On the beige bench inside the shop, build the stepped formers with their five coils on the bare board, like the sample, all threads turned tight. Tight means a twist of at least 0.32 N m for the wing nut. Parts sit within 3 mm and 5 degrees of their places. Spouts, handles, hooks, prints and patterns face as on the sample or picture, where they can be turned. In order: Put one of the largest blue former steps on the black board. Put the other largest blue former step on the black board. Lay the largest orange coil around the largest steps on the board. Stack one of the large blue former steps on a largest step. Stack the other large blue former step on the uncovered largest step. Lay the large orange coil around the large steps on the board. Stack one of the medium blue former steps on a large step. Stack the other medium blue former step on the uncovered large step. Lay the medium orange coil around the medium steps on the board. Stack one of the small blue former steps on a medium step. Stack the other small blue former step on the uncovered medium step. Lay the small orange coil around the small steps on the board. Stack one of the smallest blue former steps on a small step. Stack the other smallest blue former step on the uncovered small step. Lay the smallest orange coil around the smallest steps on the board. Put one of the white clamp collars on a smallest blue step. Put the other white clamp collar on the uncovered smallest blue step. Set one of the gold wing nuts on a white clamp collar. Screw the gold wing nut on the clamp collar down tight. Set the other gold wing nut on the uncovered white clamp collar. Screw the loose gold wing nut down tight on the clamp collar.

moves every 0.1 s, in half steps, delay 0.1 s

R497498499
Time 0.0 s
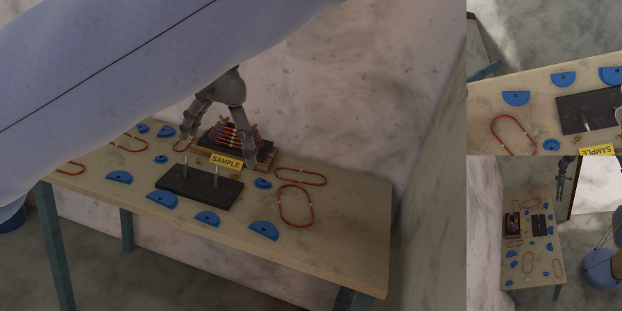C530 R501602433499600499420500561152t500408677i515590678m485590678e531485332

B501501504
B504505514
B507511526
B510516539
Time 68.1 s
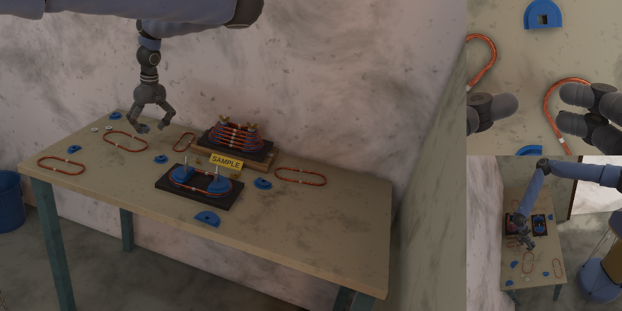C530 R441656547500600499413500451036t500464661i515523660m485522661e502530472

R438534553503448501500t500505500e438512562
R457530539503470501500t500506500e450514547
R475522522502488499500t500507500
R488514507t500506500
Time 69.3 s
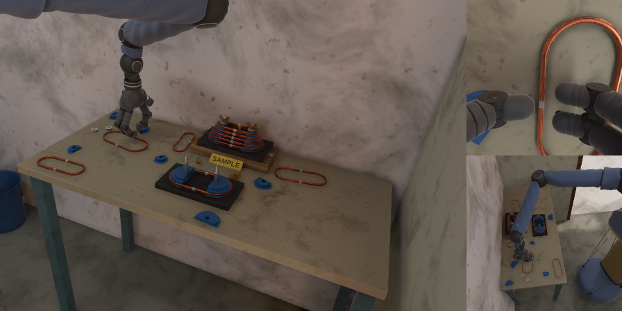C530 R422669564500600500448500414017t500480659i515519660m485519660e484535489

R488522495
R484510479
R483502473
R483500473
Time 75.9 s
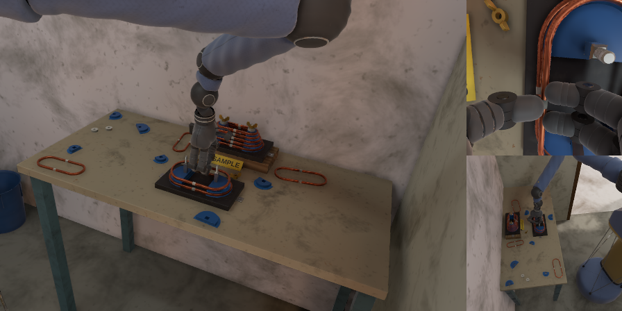C530 R493662502505599513464514408000t500488658i515510659m485510659e532520408

R498502501
R498504501496500502500
R498506501492500502500
R498510501487500505500
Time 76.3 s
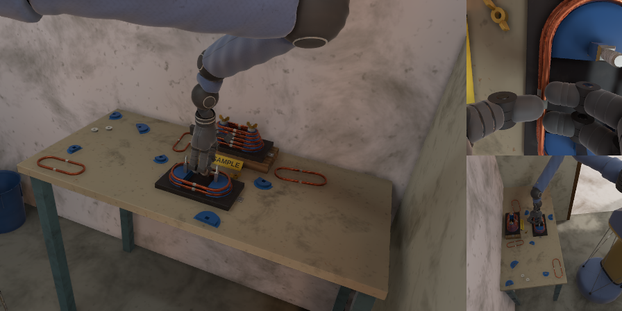C530 R493664503504599512464513408000t500488658i515510659m485510659e532521410

R498510501485500506500
R499508498488500504500
R498504496
R498500496498500501500
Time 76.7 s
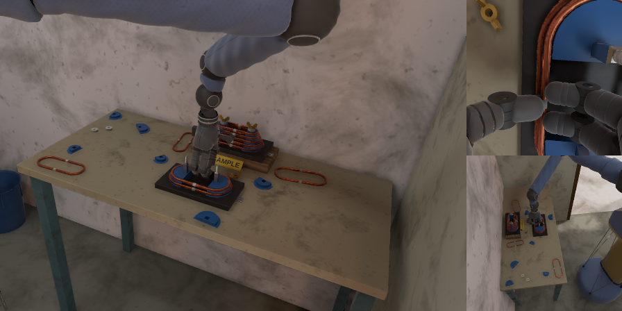C530 R493667503501600503464503407000t500488658i515510659m485509659e530522417

hold
hold
Rt500509495i500492496m500492496
R497496499t500501500i500499500m500499500
Rt500499500i500501500m500501500
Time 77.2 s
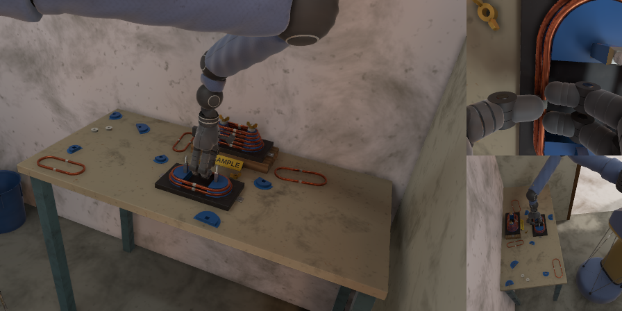C530 R493667502500600502464502407000t500488658i515510660m485510660e530522418

R498494496t500497500i500503500m500503500
Rt500496499i500504499m500504499
R497492499t500493500i500507500m500507500
R497476499t500485502i500515500m500515500
R497454499t500480502i500521501m500521501
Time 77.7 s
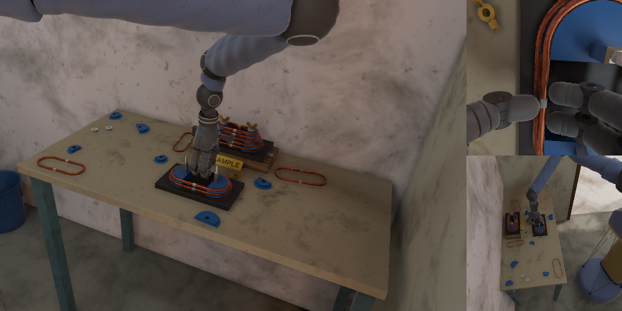C530 R493666502500600502464502407006t500484658i515513659m485513659e530522417

R492424506500506500500t500485502e503480489
R483400518500512500500e502472499
R467402536500516500500
R452418555498520501500t500499499
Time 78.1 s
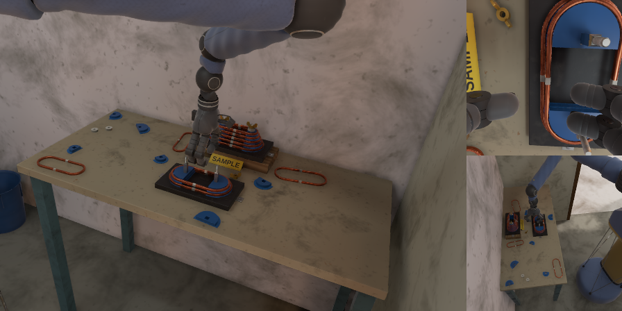C530 R491651504500600502460502409047t500464660i515534660m485534661e531517414

R434448576497524499500t500500499
R423476593497526499500
R415502599498526501500
R414518602500526500500e447508623
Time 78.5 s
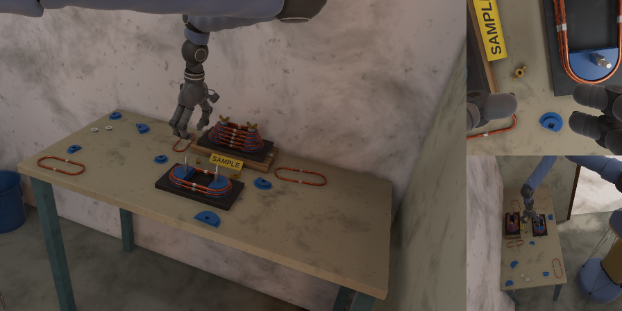C530 R478640520501600501444502417049t500464659i515535660m485535661e526515431

R414526598500526500500e438512623
R415526597500526500500e436522613
R415530597501526502500e429528610
R416534599501526502500e423534606
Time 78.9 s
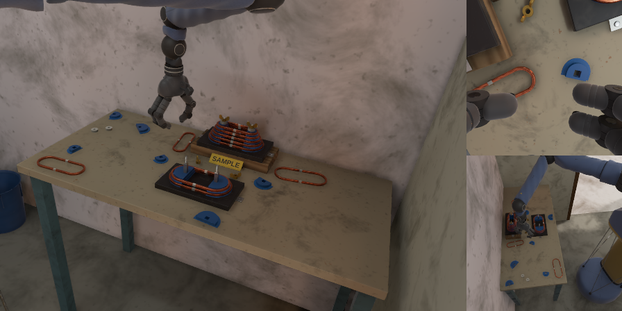C530 R460645543501600500429500430049t500464659i515535660m485535661e513518459

R416530601503526501500e416530603
R416534599502526499500
R419532595502526499500
R424534588502524499500
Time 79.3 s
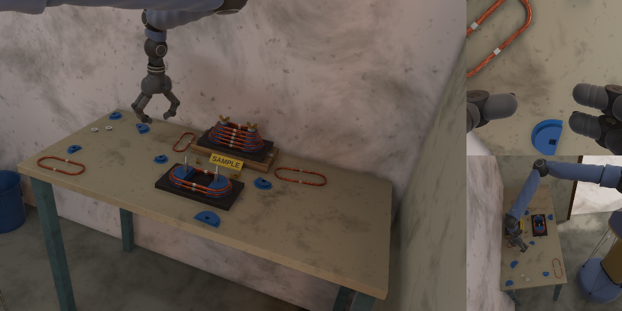C530 R441654566500600499416500446049t500464659i515535660m485535661e494525482

R436534572503518501500
R450530556503510501500
R472526533
R486520516
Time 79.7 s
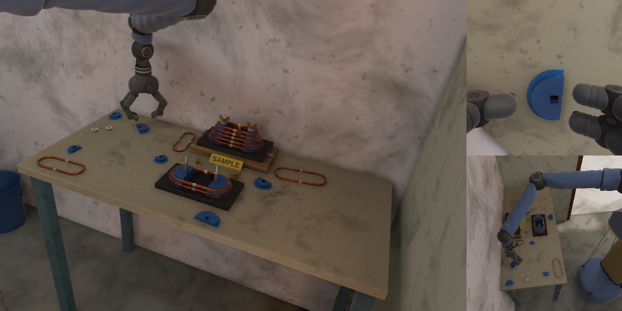C530 R427662582500600499409499458049t500464659i515535660m485535661e476532496

R496510505
hold
R501496497502502499500
hold
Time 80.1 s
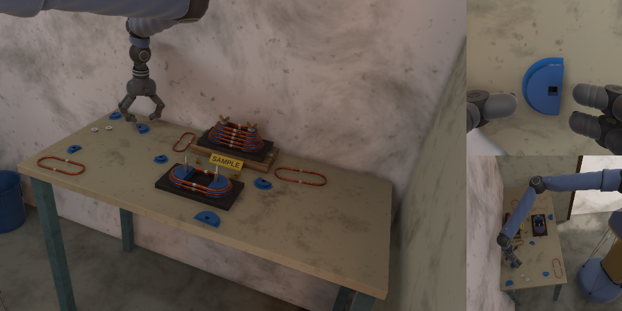C530 R425665585500600499409499458049t500464659i515535660m485535661e473534498

hold
hold
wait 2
R500496496
hold
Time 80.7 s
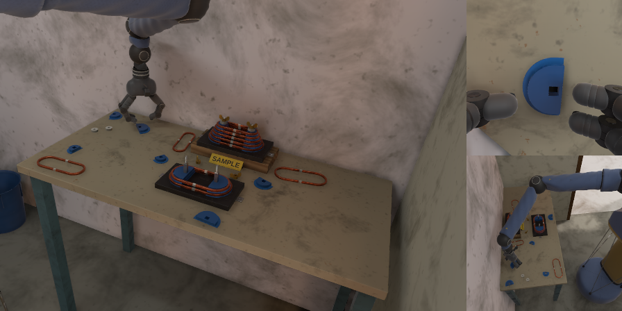C530 R426665585500600500409500459049t500464659i515535660m485535661e473534498

hold
hold
R496510500500498500500
R496524500
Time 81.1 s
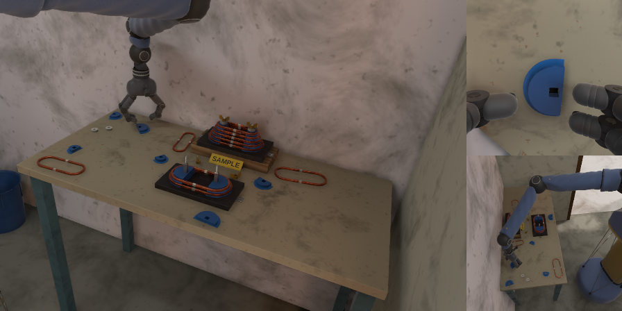C530 R426665585500600500409500459049t500464659i515535660m485535661e473534497

R496530497e482518509
R497530499
R497522499
R498516496
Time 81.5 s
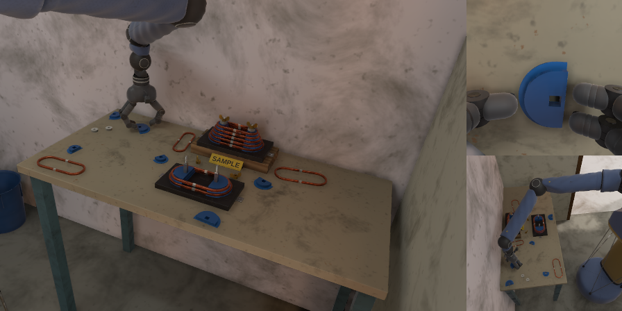C530 R425672585500600500409500458049t500464659i515535660m485535661e471537499

R498506496
hold
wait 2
Rt500505500i500495500m500495500
Rt500505500
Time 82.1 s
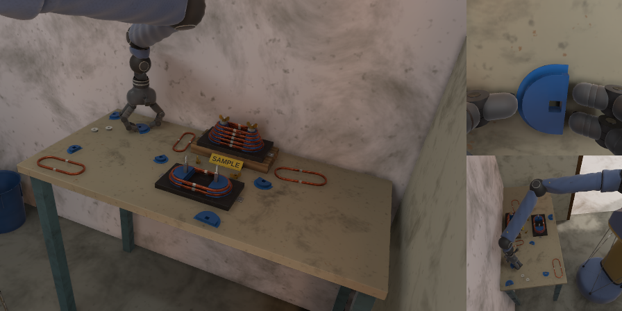C530 R425674585500600500409500458049t500464659i515535660m485535661e470539499

Rt500504499
Rt500506499i500495500m500495500
Ri500495500m500495500
Rt500500499i500499500m500499500
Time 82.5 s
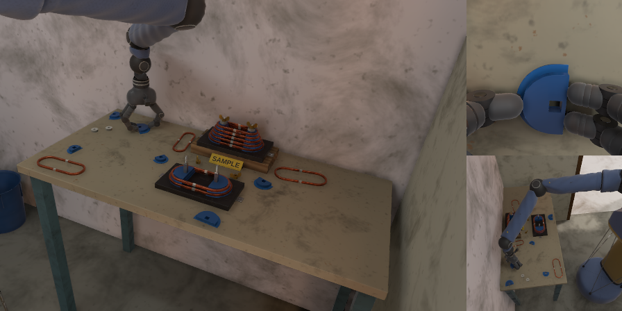C530 R425674585500600500409500458038t500469659i515530660m485530661e470539499

Rt500503498i500498498m500497498
Rt500506497i500495497m500495497
Rt500509496i500493497m500493497
Ri500494498
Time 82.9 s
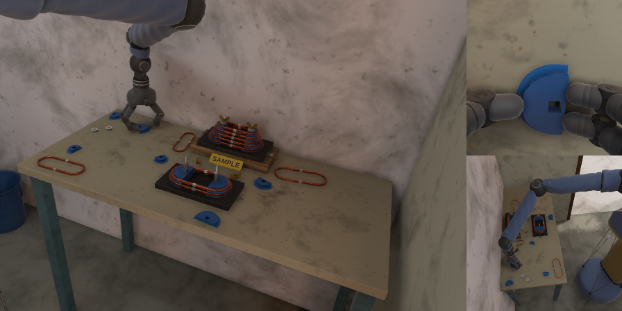C530 R425674585500600500409500458037t500470658i515529659m485529660e470539499

R499488498i500494498m500493498
R502474495t500508497
R515462481500502500500i500493498
R532454458500506500500
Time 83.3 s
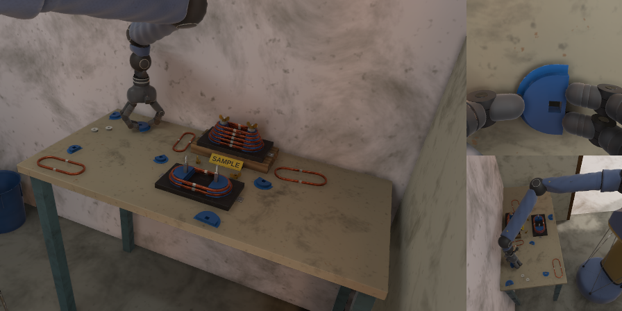C530 R426671584500600500409500458036t500470658i515528659m485528660e472538498

R554452435500512500500
R571454417500520500500
R580460408500526500500e589478421
R581466405498528501500e586480414
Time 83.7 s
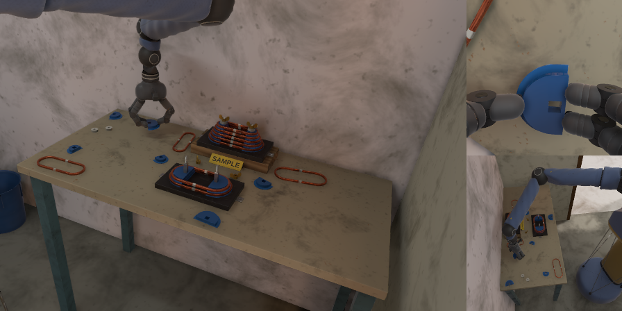C530 R437663572501600501406501467036t500470658i515528659m485528660e488532486

R580468403498528501500e581486410
R580470403498528501500e577488405
R581468405498528501500e569484407
R583470404498528501500e564486403
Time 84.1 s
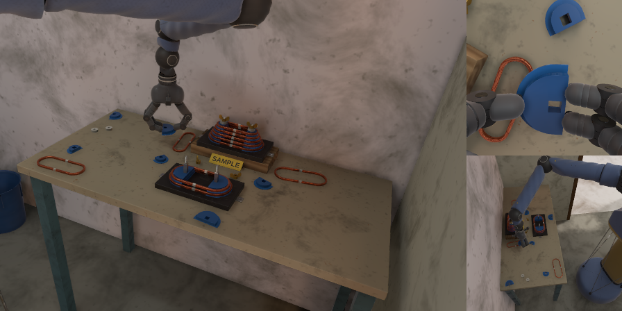C530 R457655548500600501400500490036t500470658i515528659m485528660e507528465

R583470404498528501500e562482395
R583470404498528501500
R582470402497528499500
R580470403497528499500
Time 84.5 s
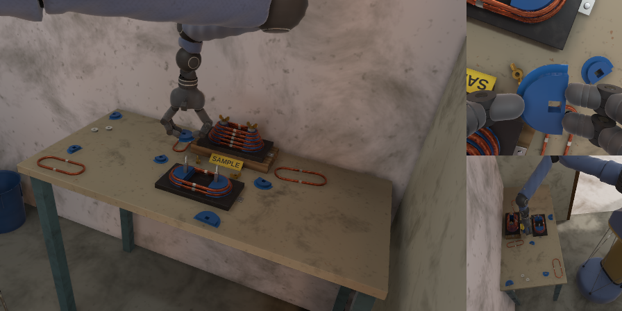C530 R474650530500600501400500510036t500470658i515528659m485528660e522523441

R579472406498528501500
R578476409500526500500
R568484419500520500500
R555492433498514501500
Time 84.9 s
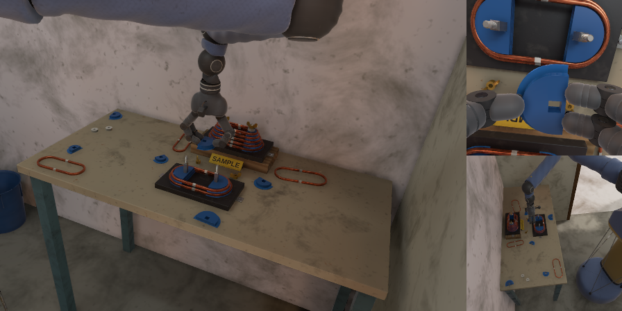C530 R492644509500600501405500530036t500470658i515528659m485528660e531520415

R538500453497508499500
R524508472
R511508487
R502502495
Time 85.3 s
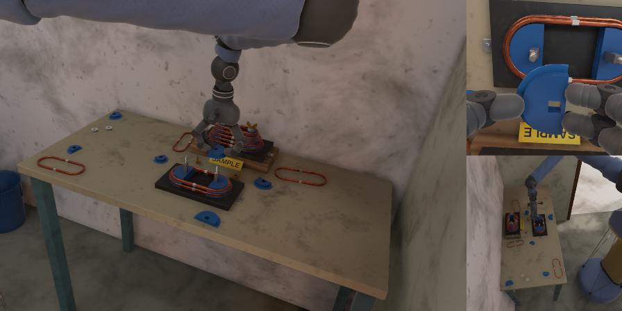C530 R502645498500600500407500537036t500470658i515528659m485528660e533519403

hold
hold
hold
hold
hold
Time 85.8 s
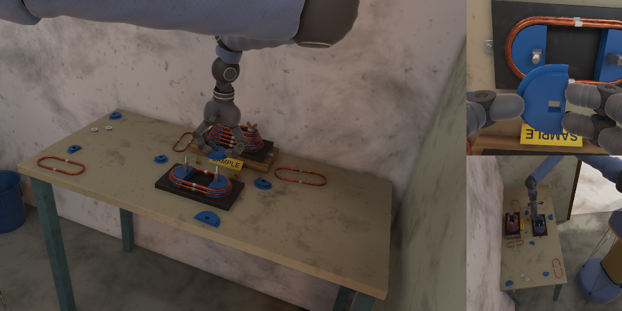C530 R502645498500600500407500537036t500470658i515528659m485528660e533519402

R496496500
hold
R497496499
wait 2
R501500484
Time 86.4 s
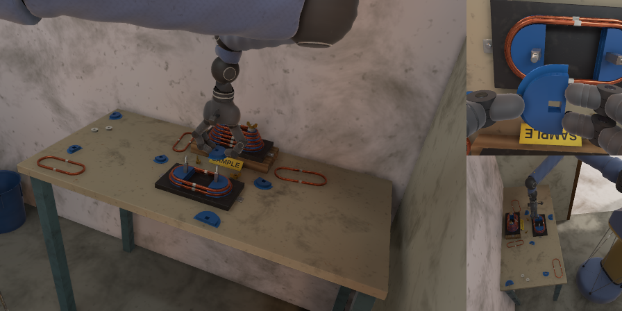C530 R502645498500600500407500537036t500470658i515528659m485528660e533519403

R503502467
R504504452
R506508447
R504518464
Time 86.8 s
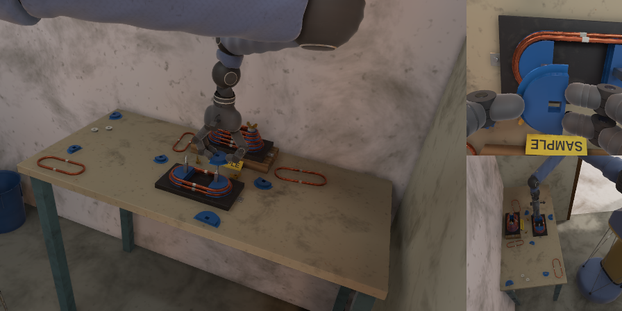C530 R503647490500600500407500537036t500470658i515528659m485528660e534519397

R501528484
R497530495
R497526499
R497524499
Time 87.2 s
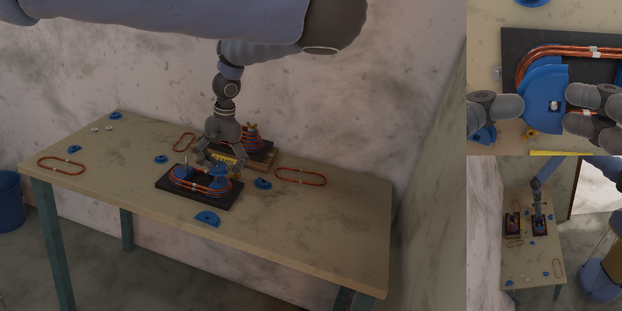C530 R504653487500600500407500537036t500470658i515528659m485528660e534520395

R498524496e500498513
R499530498e498502517
R498534501
R496528500
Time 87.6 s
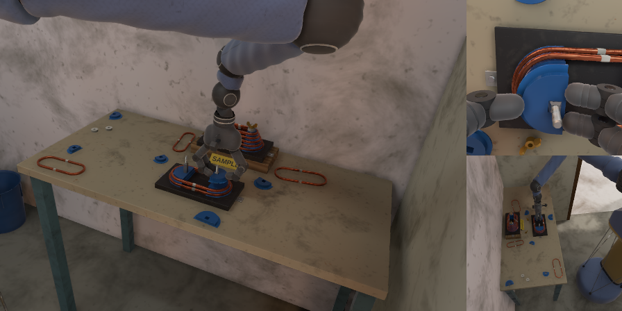C530 R504660487500600499407500537036t500470658i515528659m485528660e534520398

R496516500
hold
R497500499
hold
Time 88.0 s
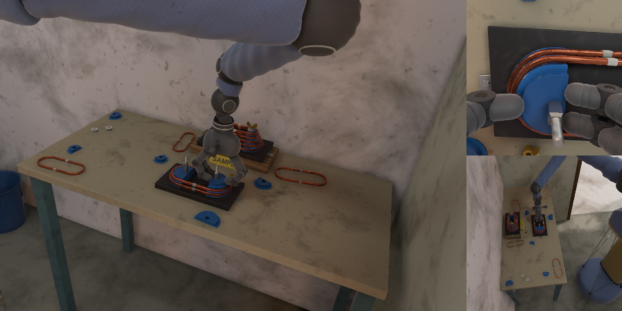C530 R504664487500600500407500537035t500470658i515528659m485528660e533521399

hold
R497498499t500506498i500496499m500495498
R496496500t500502500i500499500m500498500
Rt500499500i500501500m500501500
R497494499t500498500i500502500m500502500
R497482499t500497500i500504500m500504500
R497472499t500497500i500505500m500505500
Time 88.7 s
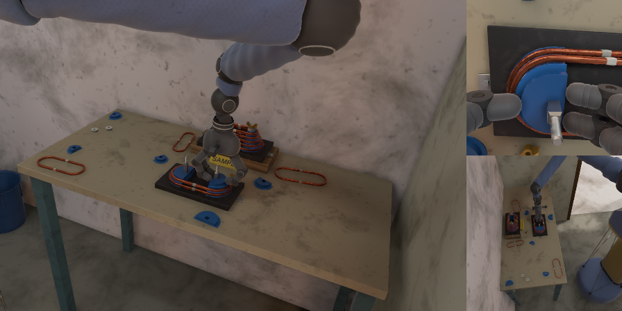C530 R504663487500600500407500537039t500467658i515529660m485529660e533521399

R498466496t500497501i500505501m500505501
R498466496
R497476499
hold
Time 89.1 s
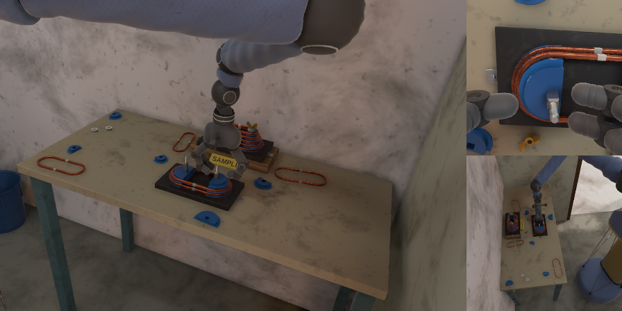C530 R504657487500600500407500537047t500464659i515534660m485534661e534520397

hold
hold
hold
R498496496
hold
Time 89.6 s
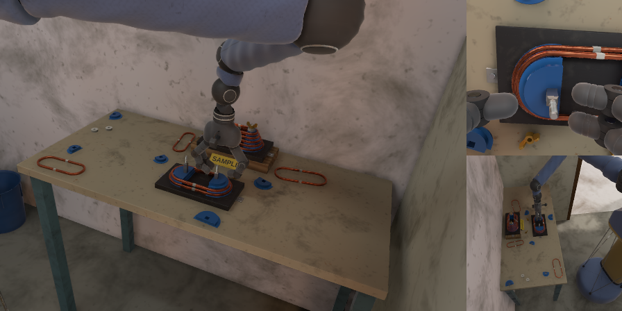C530 R504657487500600500407500537048t500464659i515535661m485535661e534520397

R500496496
hold
hold
hold
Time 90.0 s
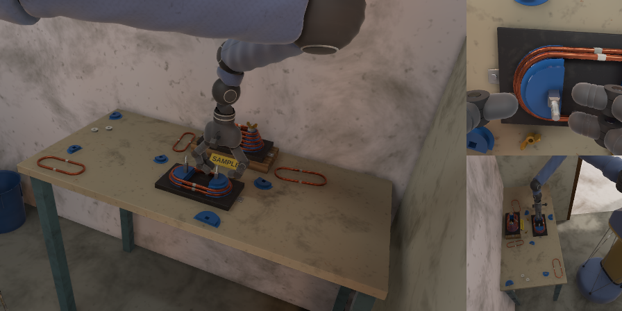C530 R504656487500600500407500537048t500464659i515535661m485535661e534520396

Rt500498502i500503502m500503502
R496496497t500487511i500514511m500514511
Rt500466519i500534518m500534518
Rt500457515i500541515m500541515
Rt500464506i500534506m500534506
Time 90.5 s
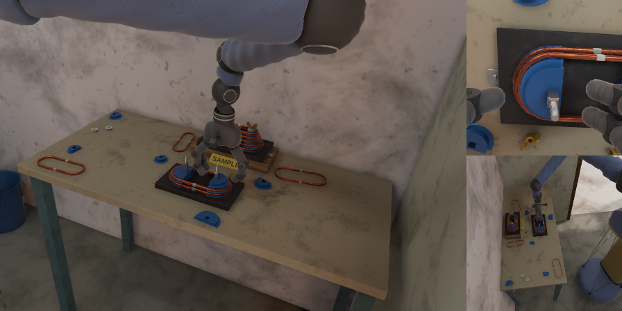C530 R504656487500600500407500537097t500440676i515560676m485560677e534520396

hold
Rt500488498i500512499m500512499
Ri500507499m500507499
hold
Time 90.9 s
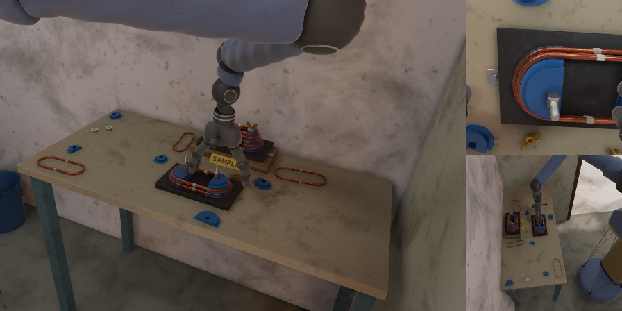C530 R504656487500600500407500537152t500410677i515589678m485589679e534520396

hold
R497480495t500509500i500492500m500492500
R497466486499502498500t500512500i500488500m500488500
R490470455499504498500t500511499i500489499m500490499
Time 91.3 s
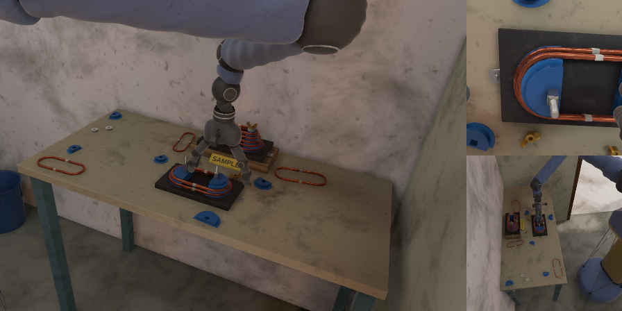C530 R504654486500600500407500537149t500413677i515585679m485585679e534519395

R483484425500506500500t500509499i500490499m500490499
R479502396501508502500t500507500i500489500m500489500
R476518382501508502500t500506500i500488500m500488500
R479526396500508500500t500506500i500487500m500488500
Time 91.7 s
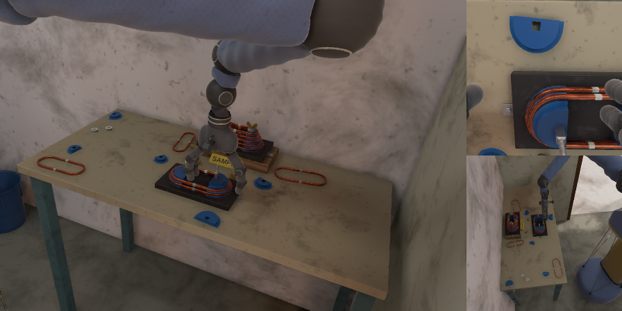C530 R500653468500600500409500542123t500425677i515570678m485571678e535517382

R483530421500506500500t500507500i500488500m500489500
R488530452501504502500t500508500i500488500m500488500
R492524477t500508500i500488500m500488500
R497512490t500509500i500488500m500488500
